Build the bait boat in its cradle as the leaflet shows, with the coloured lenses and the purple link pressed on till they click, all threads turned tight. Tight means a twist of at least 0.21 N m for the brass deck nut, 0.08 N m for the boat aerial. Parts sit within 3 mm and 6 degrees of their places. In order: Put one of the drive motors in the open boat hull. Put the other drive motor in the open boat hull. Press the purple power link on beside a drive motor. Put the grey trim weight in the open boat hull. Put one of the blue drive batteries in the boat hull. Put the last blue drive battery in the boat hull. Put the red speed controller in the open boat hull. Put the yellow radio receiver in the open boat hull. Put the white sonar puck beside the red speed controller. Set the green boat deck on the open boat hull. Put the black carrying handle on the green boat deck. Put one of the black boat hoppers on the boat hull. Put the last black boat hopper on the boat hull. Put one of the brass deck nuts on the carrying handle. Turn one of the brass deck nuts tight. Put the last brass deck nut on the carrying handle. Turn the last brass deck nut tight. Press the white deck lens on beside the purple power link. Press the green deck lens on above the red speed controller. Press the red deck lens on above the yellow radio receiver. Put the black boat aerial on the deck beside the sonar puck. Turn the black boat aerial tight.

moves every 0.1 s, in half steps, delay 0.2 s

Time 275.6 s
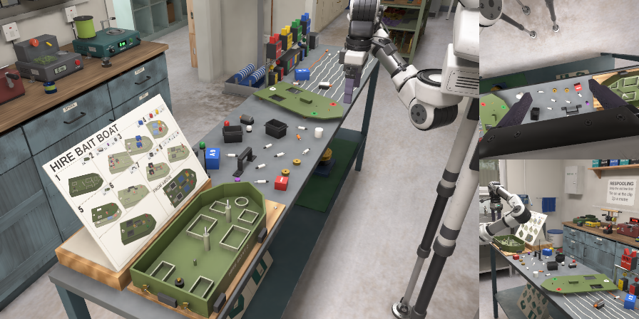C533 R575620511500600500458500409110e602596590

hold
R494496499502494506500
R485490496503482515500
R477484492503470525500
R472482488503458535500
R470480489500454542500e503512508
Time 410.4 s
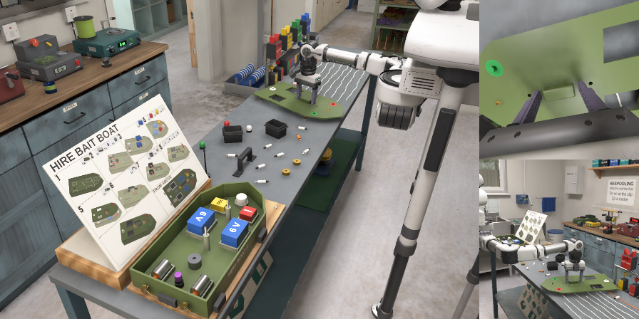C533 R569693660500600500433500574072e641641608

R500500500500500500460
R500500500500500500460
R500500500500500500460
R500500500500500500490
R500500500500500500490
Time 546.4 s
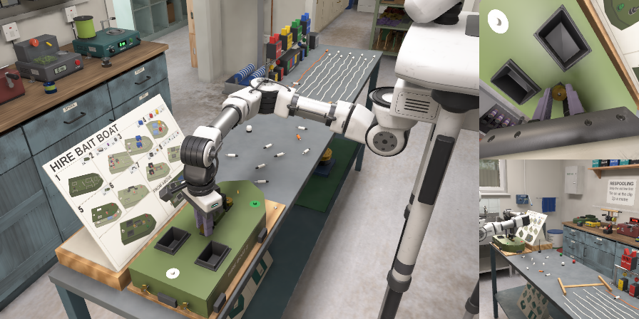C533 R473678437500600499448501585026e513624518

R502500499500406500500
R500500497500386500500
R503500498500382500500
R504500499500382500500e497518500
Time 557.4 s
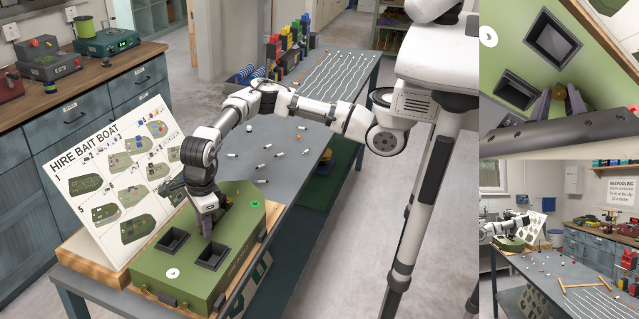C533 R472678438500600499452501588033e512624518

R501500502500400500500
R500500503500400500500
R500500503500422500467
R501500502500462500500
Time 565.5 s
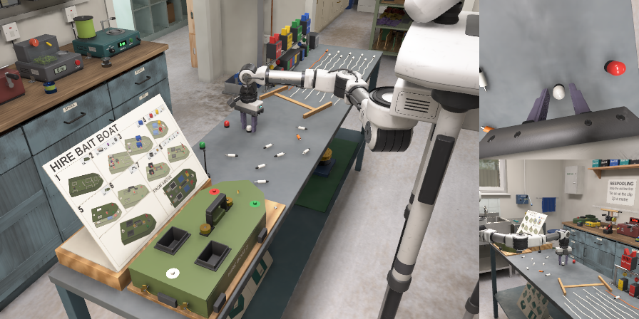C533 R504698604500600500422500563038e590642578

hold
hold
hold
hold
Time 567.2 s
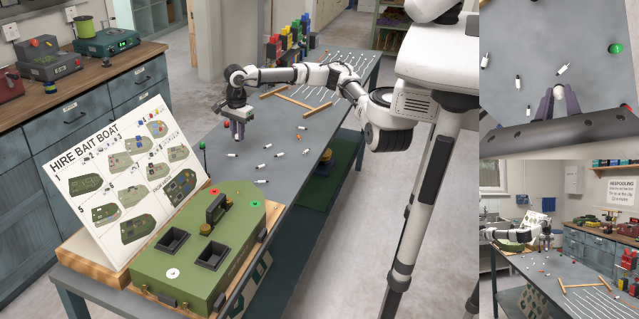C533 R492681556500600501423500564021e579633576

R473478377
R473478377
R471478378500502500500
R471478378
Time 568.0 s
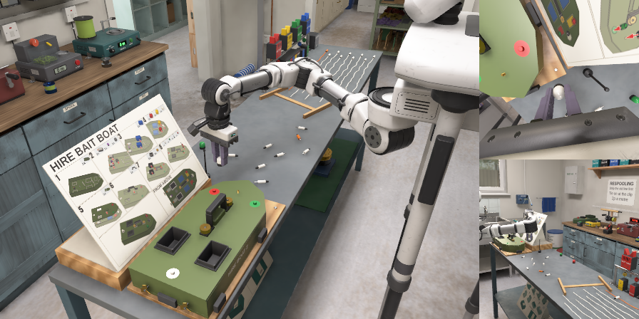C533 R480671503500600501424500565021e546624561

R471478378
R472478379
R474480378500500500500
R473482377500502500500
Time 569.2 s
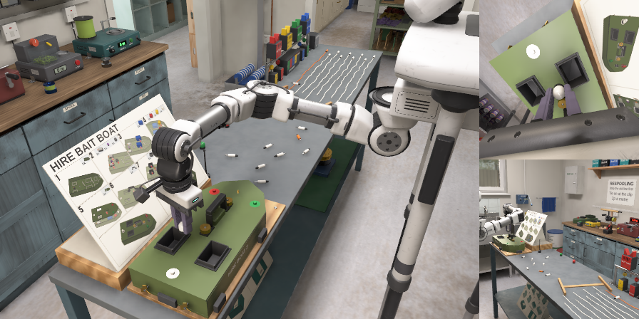C533 R461667423501600500425501567021e509619498

R486524451
R491516477
hold
hold
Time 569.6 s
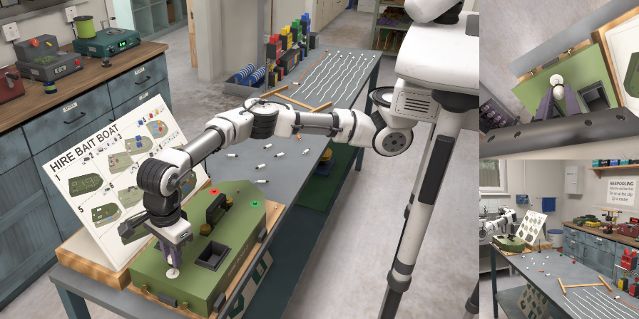C533 R457673406500600501426500567021e508623479

hold
hold
R502510499
R502518499497498500500
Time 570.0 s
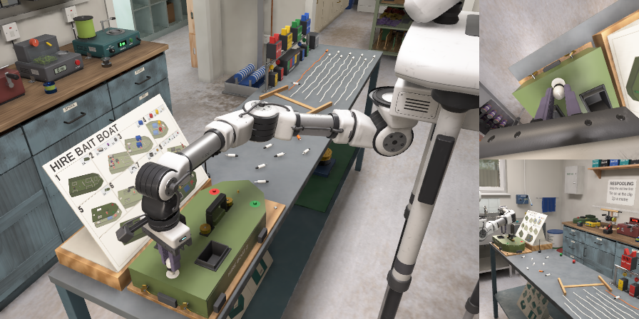C533 R456674405500600500426500567021e508624478

R502518499
R500514500
R500508500
hold
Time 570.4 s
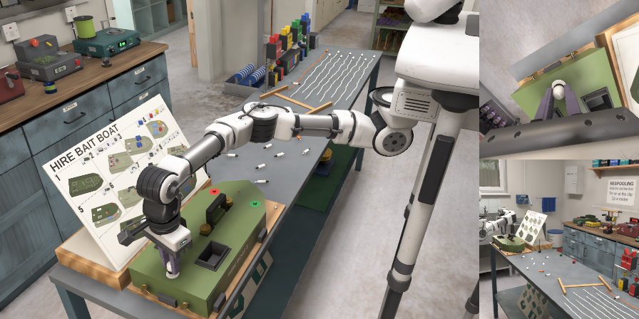C533 R456676405500600499425501567021e507625479

R500502500
hold
hold
hold
R500502500
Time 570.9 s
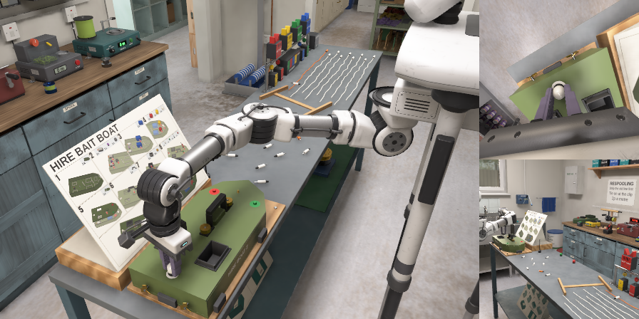C533 R456678405500600499425501567021e507626479

R500506500
R500510500
R500514500
R500520500
R500524500
R500528500
R500534500502500499500
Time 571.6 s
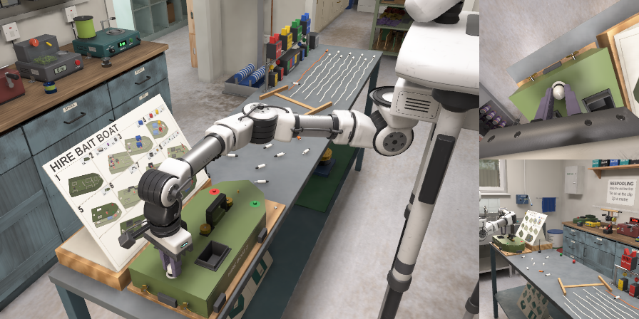C533 R456678405500600499425501567021e507626479

R500502500
hold
hold
hold
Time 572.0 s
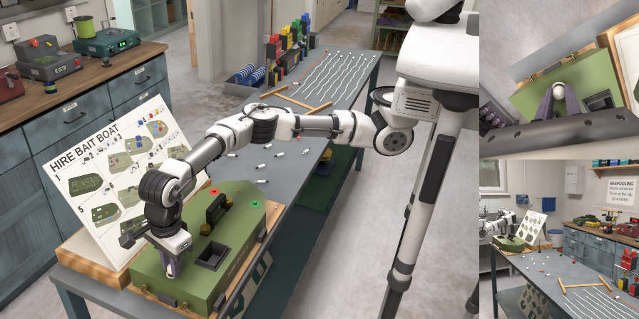C533 R456678405499600499426500567021e507626479

hold
hold
R502500499500500500510
R502500499500500500509
hold
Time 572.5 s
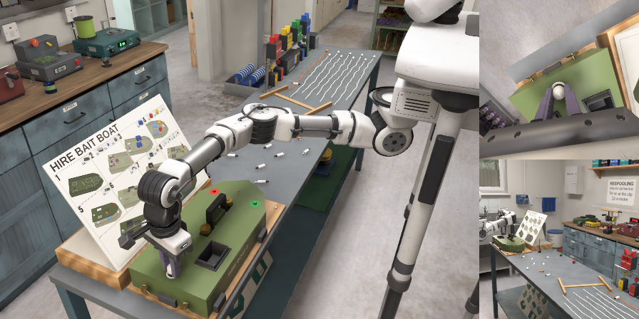C533 R456678405500600499426500567021e507626479

hold
hold
hold
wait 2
R498466501
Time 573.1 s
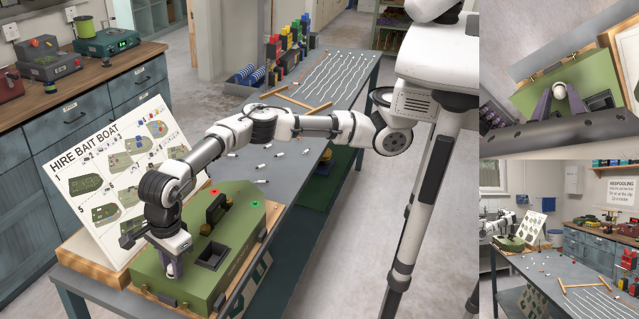C533 R457678405500600499426500567030e507626479

R500436507
R507430537
R511444573
R512460602
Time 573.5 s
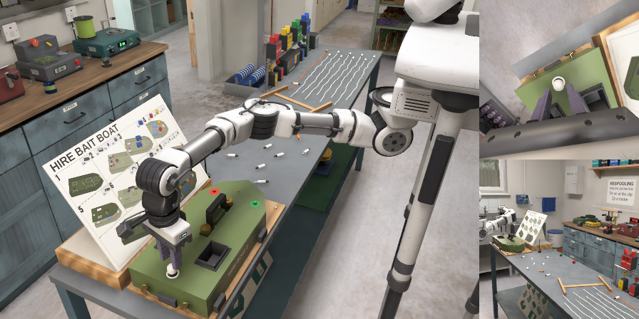C533 R457670406499600499425500567030e508622479

R516470614
R516476622
R515476623499498498508
R515478623
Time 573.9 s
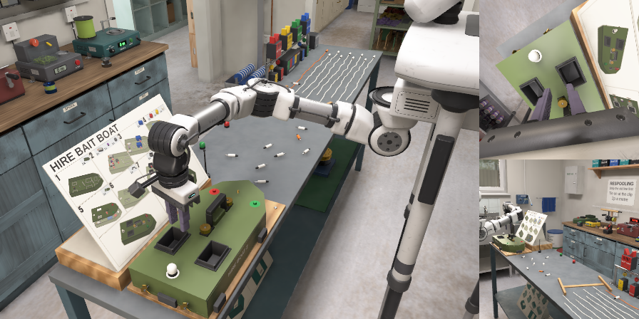C533 R460661428499600499425500567030e509617499

R513478624
R510476623
R509476622502498499500
R506476621
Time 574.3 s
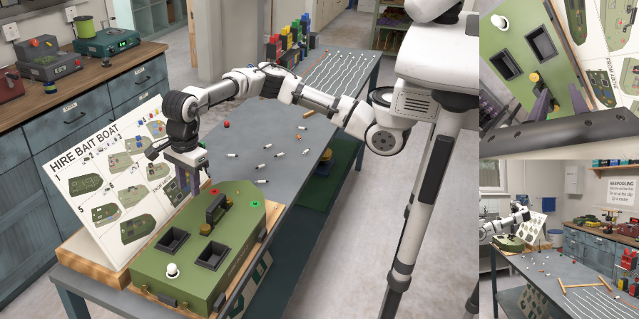C533 R463656455499600499425500566038e517614523

R505478623e547502572
R502478622
R500478623
R499478622502498499500
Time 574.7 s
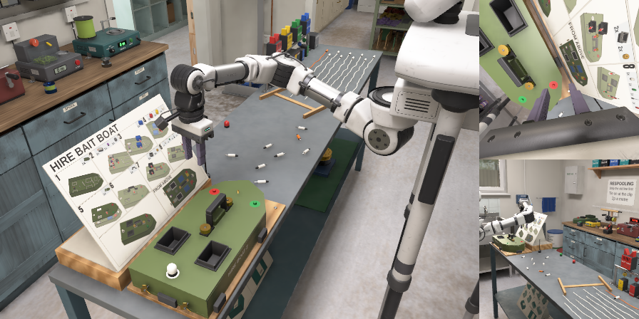C533 R465652478499600499424500565038e527613540

R497478623e550484543
R495480622e550474535
R493482623e544482530
R491488625500498500500
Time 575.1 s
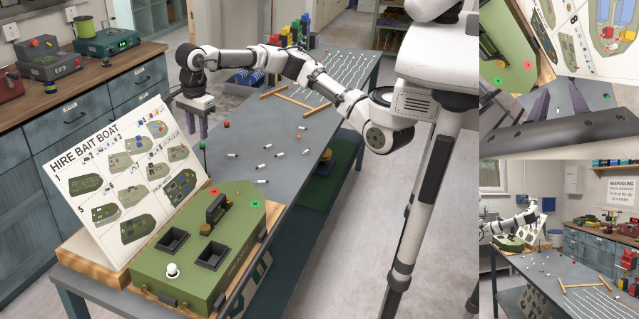C533 R465647508500600500424500564038e538612552

R489496621
R489520614
R487546605
R488574593
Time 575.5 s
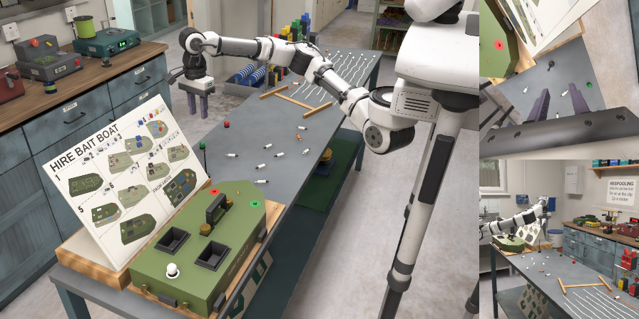C533 R463645534500600499423500564038e546610558

R488590583
R490596579502498499500
R489594577
R488588573
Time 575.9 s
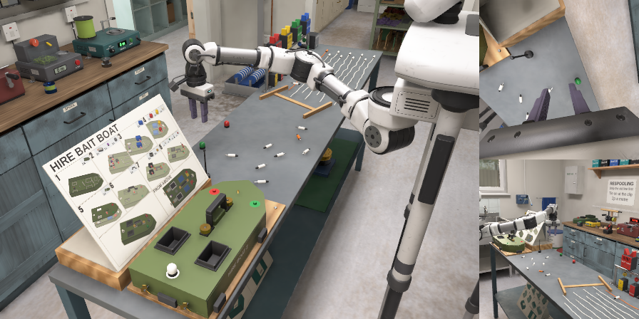C533 R461661554500600500423500564038e549618562

R491580566
R495562551
R495542534
R497522517
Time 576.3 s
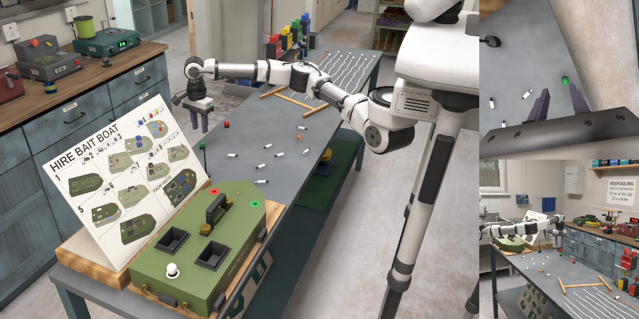C533 R459679570500600500422500563038e548628564

hold
hold
hold
hold
R502520503
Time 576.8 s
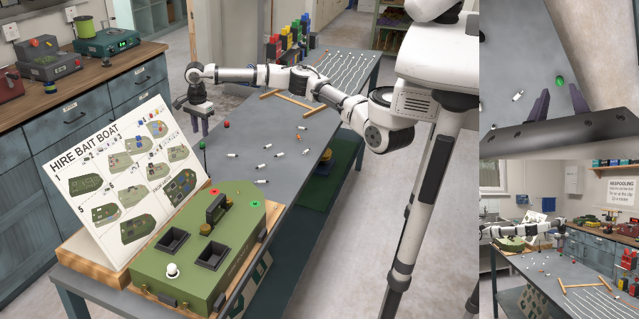C533 R459683573500600500422500563038e548631564

R505540506
R504554505
R501556502
R500548500
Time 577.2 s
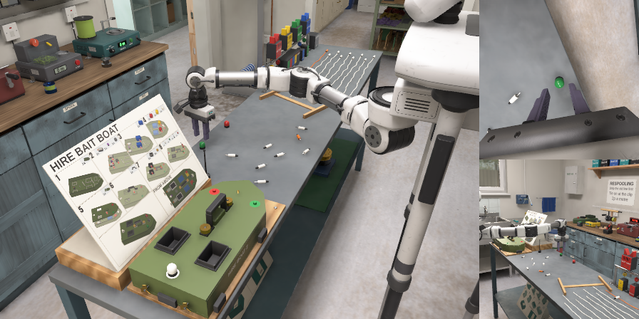C533 R459689574500600500422500563038e548633564

R500536500
R500520500
hold
hold
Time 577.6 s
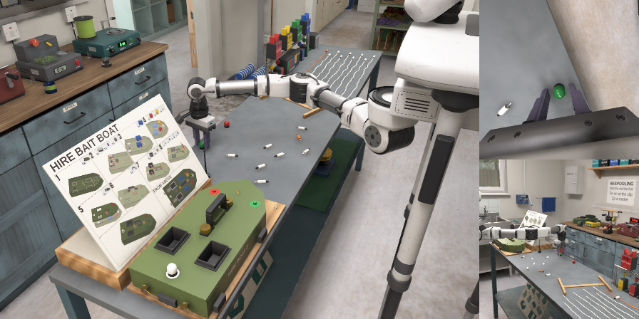C533 R459698574500600500423500563038e548638564

R500500500500500500462
hold
hold
hold
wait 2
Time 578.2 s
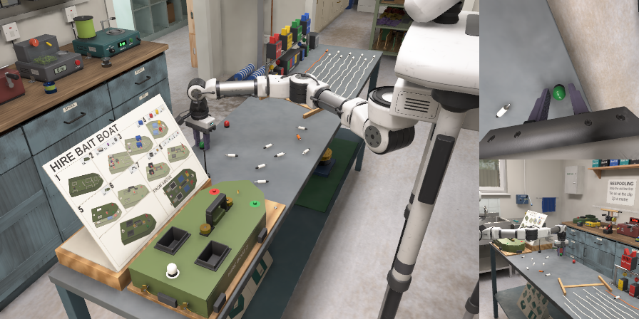C533 R459699574500600500423500563028e548638564

hold
hold
R501468502
R504438495
R516432464
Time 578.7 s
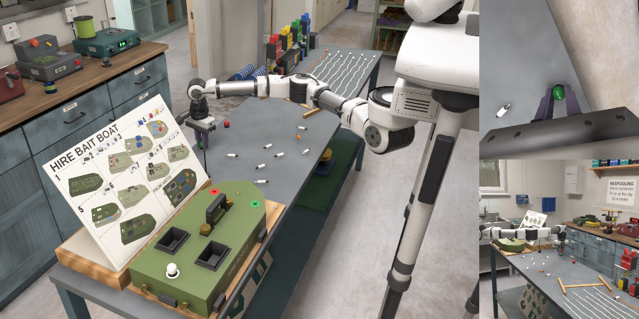C533 R459698574500600500423500563021e548638564

R530444429
R540448409
R543446400
R545444396498502501500
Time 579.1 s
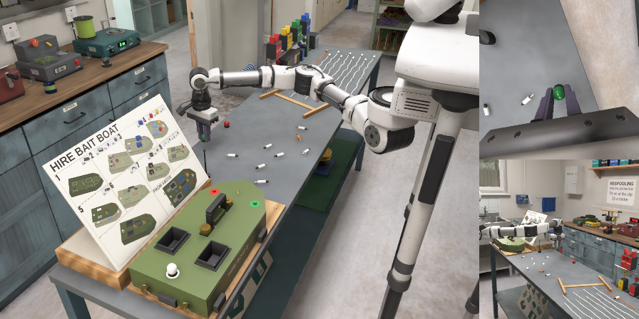C533 R463685564500600501422499563021e552632566

R547446394
R547448394499502498500e507476500
R545454391499502498500
R547476387499502498500
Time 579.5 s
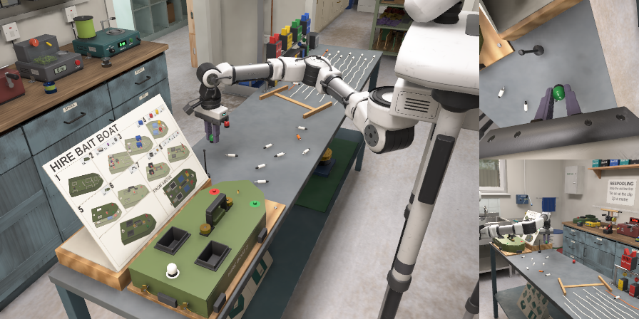C533 R473673541499600501423499564021e558625569

R550496385499502498500
R551504382497502500500
R549506383
R550508385500502500500
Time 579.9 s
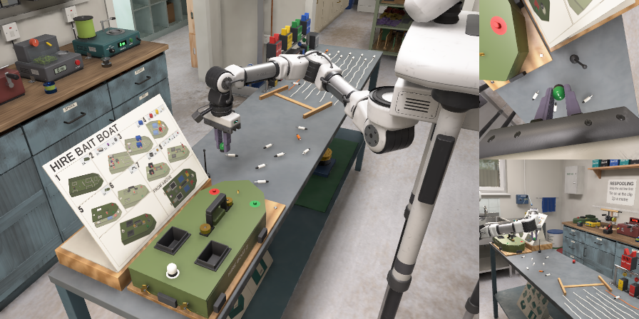C533 R483669517500600501424499565021e557621568

R551508382500502500500
R552506384
R551506386497502500500
R546506393
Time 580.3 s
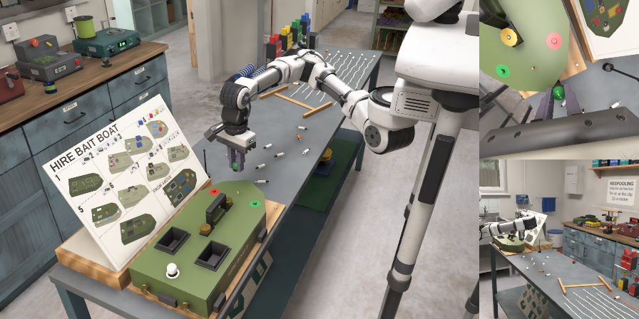C533 R493671495499600501425499566021e551618563

R541508404
R533510427
R522512452
R511508475
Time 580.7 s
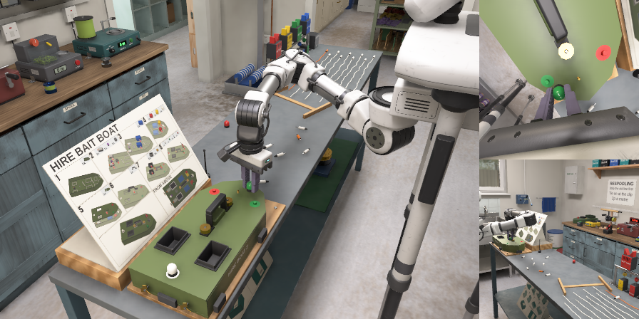C533 R504673470500600500426499567021e539615554

hold
hold
hold
hold
R498512504
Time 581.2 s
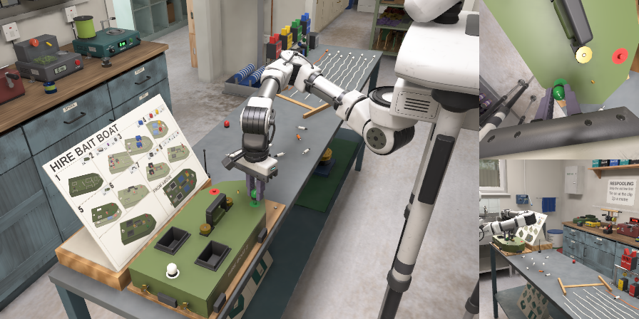C533 R506674465500600500426500567021e535615550

R497524507502502499500
R498524504
R498516501
R500508500
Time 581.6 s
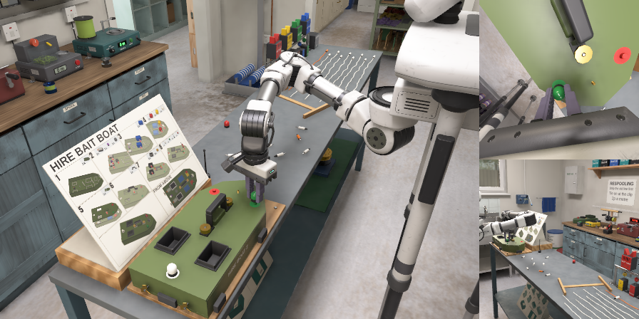C533 R505677466500600500426500567021e535616551

hold
hold
R500504500
hold
hold
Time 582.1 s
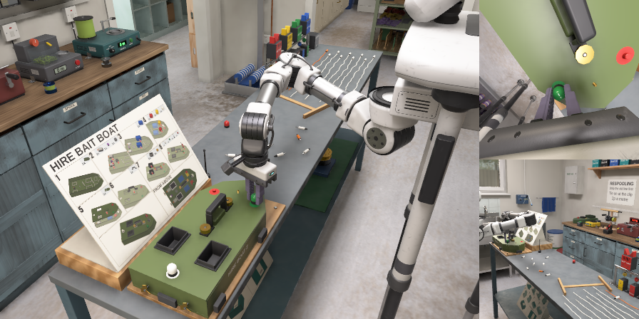C533 R505678466500600500426500567021e535617551

R500500503
R498500501
R497500500
hold
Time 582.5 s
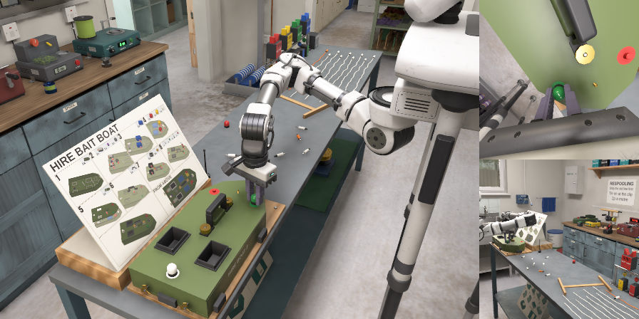C533 R505679466500600500426500567021e535617551

R499500498
hold
hold
R498500501
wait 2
R498502501
R500506500
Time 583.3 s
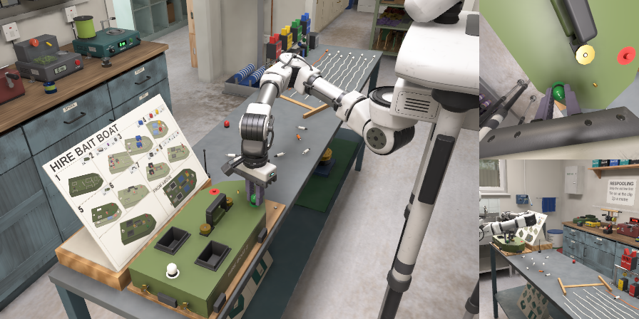C533 R505679466501600500426500567021e535617551

R500510500
R500512500
R500514500
R500520500
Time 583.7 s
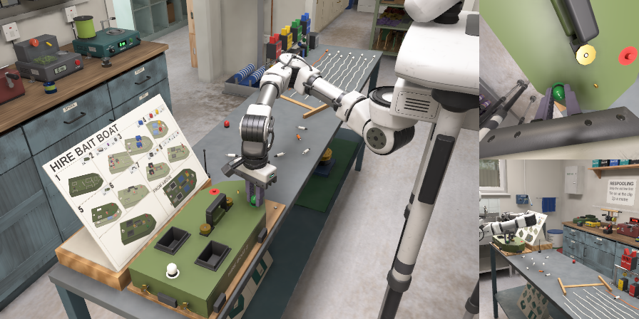C533 R505680466500600500426500567021e535617551

R498522501
R497502500
hold
hold
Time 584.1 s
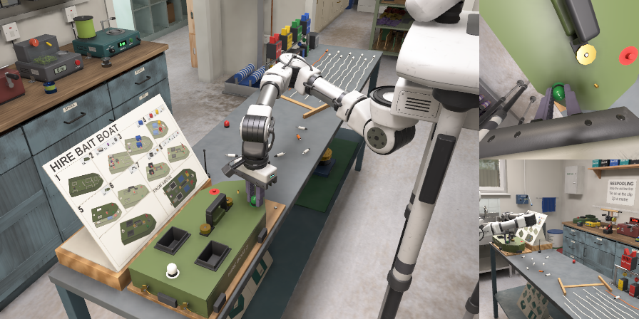C533 R506680466500600500426500567021e535617551

hold
hold
hold
R500500500
hold
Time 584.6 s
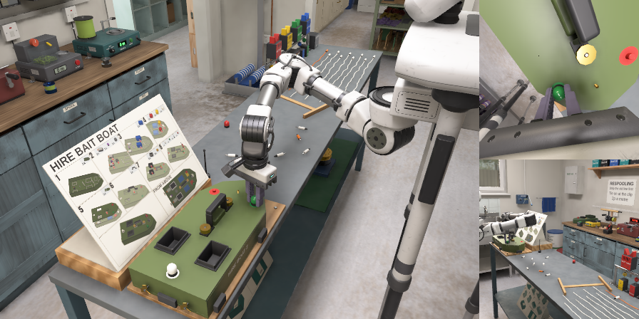C533 R506680466500600500426500567021e535617551

hold
hold
R500500500500500500510
hold
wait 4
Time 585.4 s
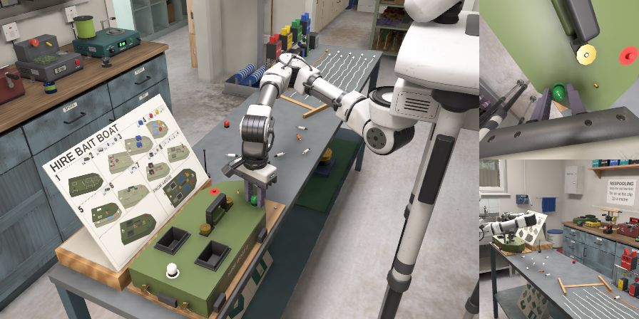C533 R505680466500600500426500567031e535617551

R498468501
R497432502
R496414515
R494418536
R487450574
